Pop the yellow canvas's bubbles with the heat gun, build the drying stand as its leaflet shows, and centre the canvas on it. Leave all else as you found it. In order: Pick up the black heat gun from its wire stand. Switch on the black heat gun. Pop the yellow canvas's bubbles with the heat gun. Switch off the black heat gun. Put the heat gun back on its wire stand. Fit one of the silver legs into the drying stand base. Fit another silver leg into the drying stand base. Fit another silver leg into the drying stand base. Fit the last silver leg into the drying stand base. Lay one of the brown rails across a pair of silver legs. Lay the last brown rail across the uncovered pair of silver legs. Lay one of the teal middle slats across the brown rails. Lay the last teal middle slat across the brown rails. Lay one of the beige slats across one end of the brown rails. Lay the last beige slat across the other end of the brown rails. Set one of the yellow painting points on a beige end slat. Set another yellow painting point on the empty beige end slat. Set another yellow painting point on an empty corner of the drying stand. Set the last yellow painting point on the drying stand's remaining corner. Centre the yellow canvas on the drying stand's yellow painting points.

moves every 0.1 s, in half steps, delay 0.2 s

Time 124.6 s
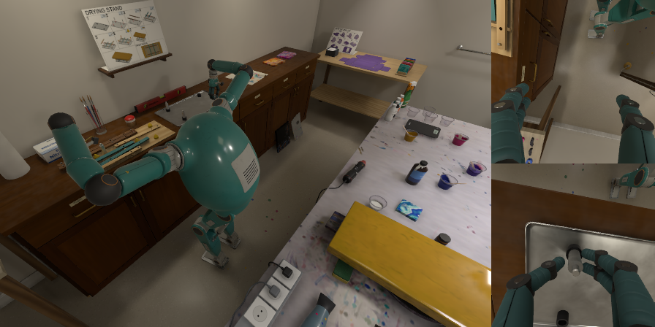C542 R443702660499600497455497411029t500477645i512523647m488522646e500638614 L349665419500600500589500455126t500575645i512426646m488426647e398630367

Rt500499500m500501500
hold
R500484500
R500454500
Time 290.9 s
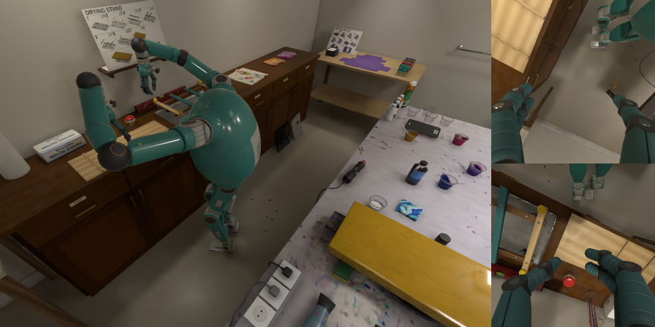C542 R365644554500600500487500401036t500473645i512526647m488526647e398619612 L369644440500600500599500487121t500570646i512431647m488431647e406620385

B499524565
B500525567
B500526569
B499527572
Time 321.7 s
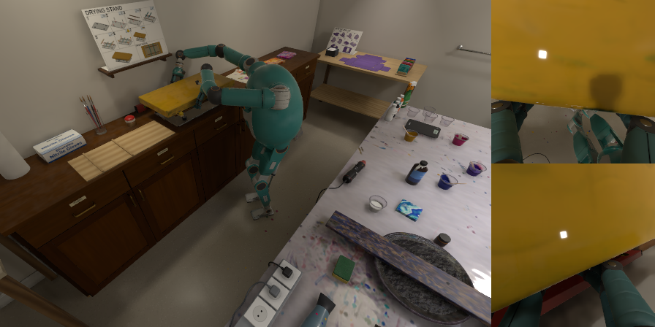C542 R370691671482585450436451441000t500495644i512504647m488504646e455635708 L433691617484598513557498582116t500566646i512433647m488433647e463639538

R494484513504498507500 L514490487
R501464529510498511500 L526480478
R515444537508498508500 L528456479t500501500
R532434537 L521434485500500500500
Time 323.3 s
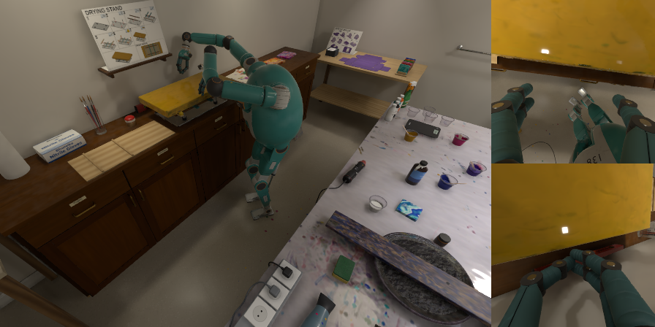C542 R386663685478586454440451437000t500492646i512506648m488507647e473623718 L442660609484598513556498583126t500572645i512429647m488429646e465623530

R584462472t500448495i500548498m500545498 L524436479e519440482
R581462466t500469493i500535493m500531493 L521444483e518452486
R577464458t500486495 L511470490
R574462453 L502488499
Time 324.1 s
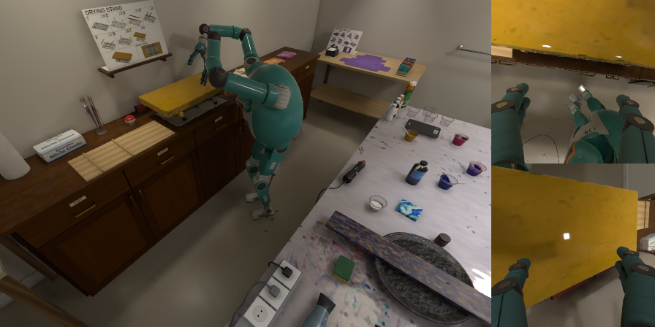C542 R420647669477586454440451437126t500425645i512573647m488573647e501613724 L448645604484598513556498583126t500575645i512426647m488426646e468612527

R561472458
R544480468
R523490483
L500500500
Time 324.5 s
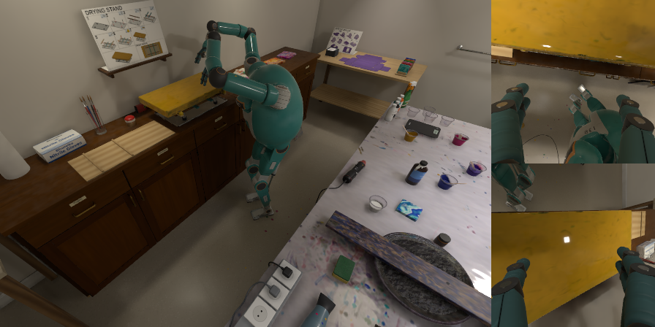C542 R434641659477586454440450437126t500425645i512573647m488573647e507612725 L448644604484598513556498583126t500575645i512426647m488426646e468611527

R501500498500500500500
hold
R500500500
hold
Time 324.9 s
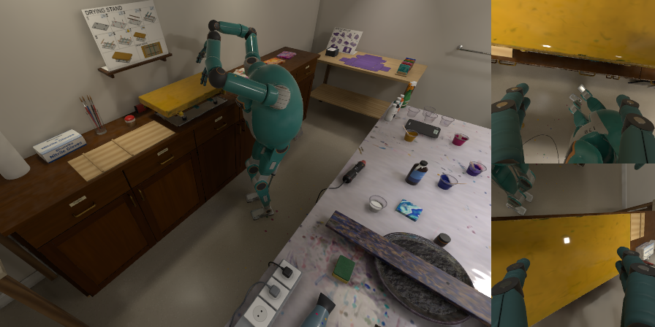C542 R434641659477586454440450437126t500425645i512573647m488573647e508612725 L448644604484598513556498583126t500575645i512426647m488426646e468611527

hold
hold
hold
hold
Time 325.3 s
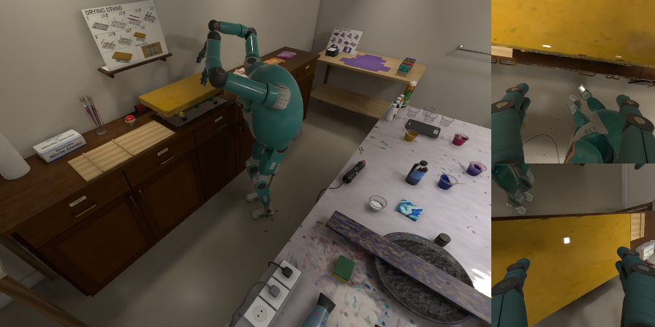C542 R434641659477586454440450437126t500425645i512573647m488573647e508612725 L448644604484598513556498583126t500575645i512426647m488426646e468611527

hold
hold
hold
hold
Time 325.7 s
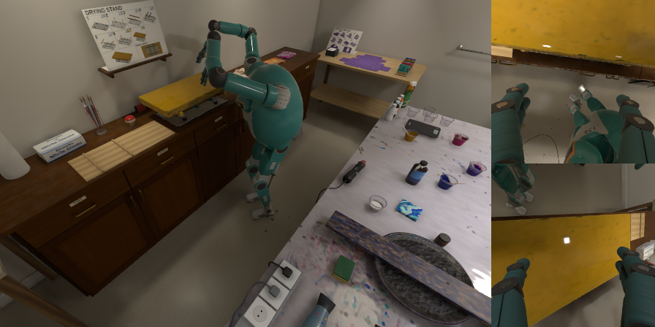C542 R434641659477586454440450437126t500425645i512573647m488573647e508612725 L448644604484598513556498583126t500575645i512426647m488426646e468611527

done
